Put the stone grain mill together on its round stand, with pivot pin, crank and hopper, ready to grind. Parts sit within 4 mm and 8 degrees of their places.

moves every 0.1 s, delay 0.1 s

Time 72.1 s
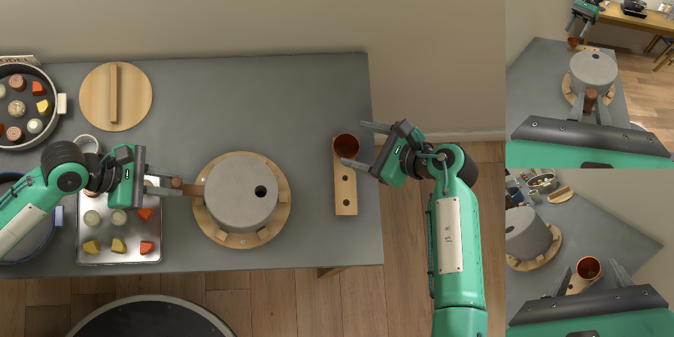C578 R556817331433563538548499588073e579759221 L472806308582557497497500400021e359797250

L499500499
L499501499
L499502499
hold
hold
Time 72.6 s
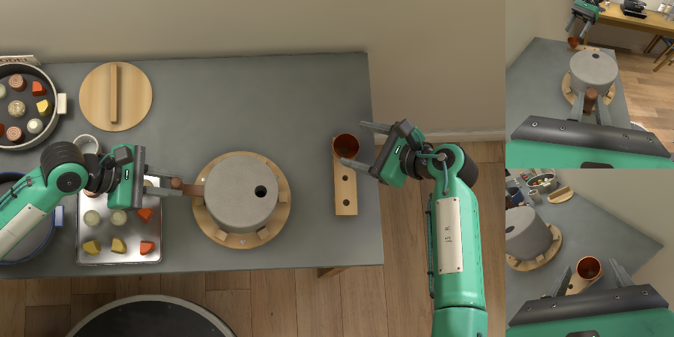C578 R556817331433563538548499588073e579759221 L472806308583556498497500400021e358797249

L500501498
L500501497500500500527
hold
hold
hold
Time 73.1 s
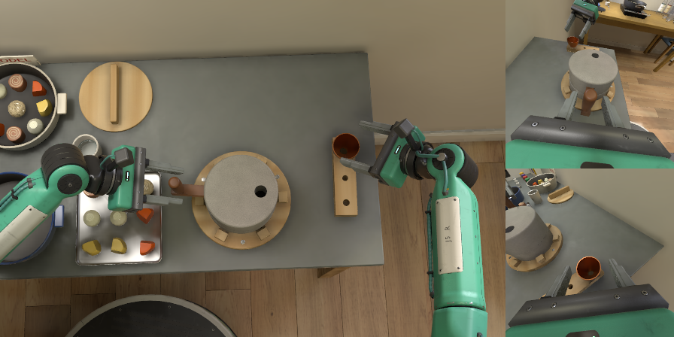C578 R557817331432563538548499588073e579759221 L472807308582556498497500400048e358797249

R498499500 L497498499
R495501501 L492496499
R491503502 L486494500
R487508502500500501500 L476490500
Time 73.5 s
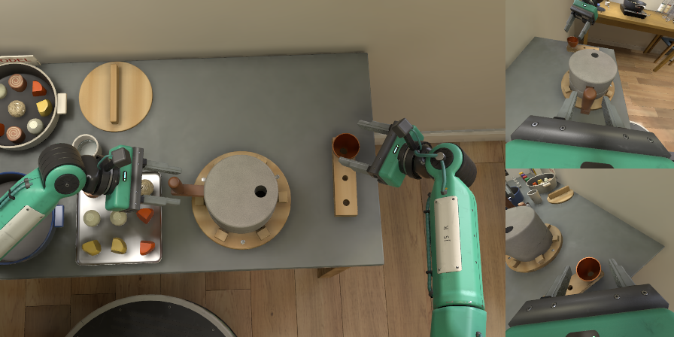C578 R555818332433563538548499588073e578759221 L470805308582557498497500400048e356797248

R486512502 L465487500
R490514501 L456485500
R496514500500501500500 L452485501
R498510499 L458486501
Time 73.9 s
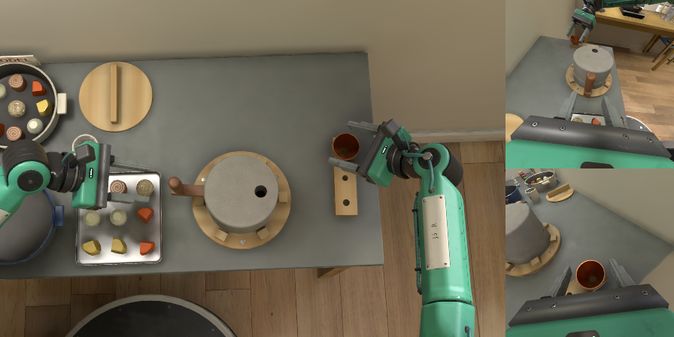C578 R551824333432562538549499587073e575763223 L452800308582557498497500400048e343793246

R499506499 L468489500
L483493499
L494497499
L499500499
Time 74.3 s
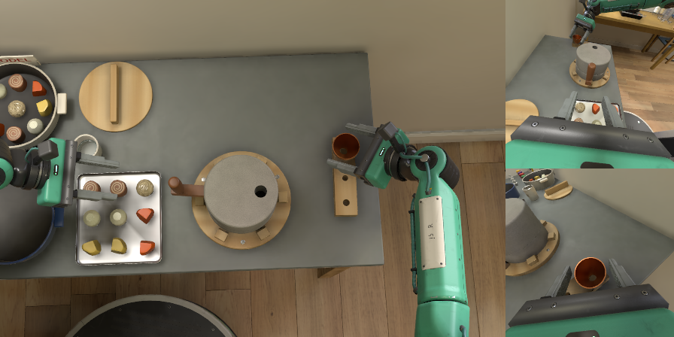C578 R551825333432562538549499587073e574763223 L444797308583556498497500400048e336790245

R500499499500500500475
hold
hold
hold
hold
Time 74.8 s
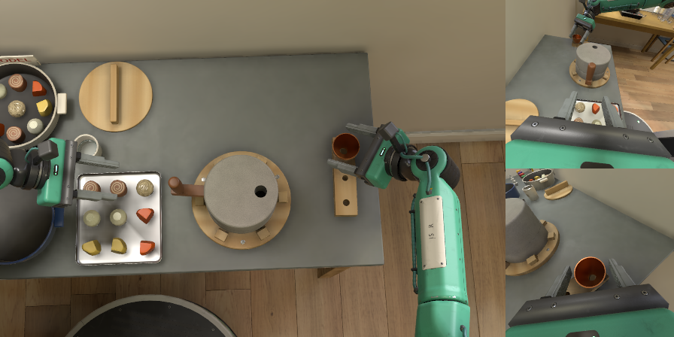C578 R551826333432562538549500587062e574763223 L444797308582556498497500400048e336790245

hold
R499498500
R499493500
R499487499500500499490
